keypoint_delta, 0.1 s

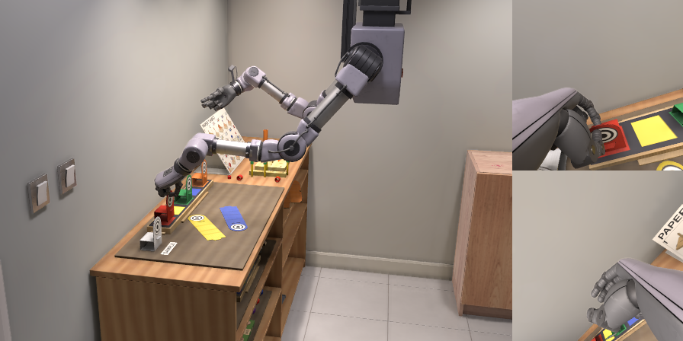R -200 484 2445, -45 5 -89, -70 59 39, 18, tips 15 30 124, 22 64 125, 5 63 125, -11 40 66, -27 38 59. L -300 730 1959, 0 96 28, 100 1 -2, 0, tips 15 -39 108, 21 -50 110, 5 -45 63, -12 -43 55, -28 -40 50. Base. Camera 853, 0 31 95, 100 0 0

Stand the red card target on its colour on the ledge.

R500500500503498498497503502t500500500i500500500m500500500r500500500l500500500 L500508500504501500495501500t506482488i499518485m500500501r500500500l500500500 B500500500
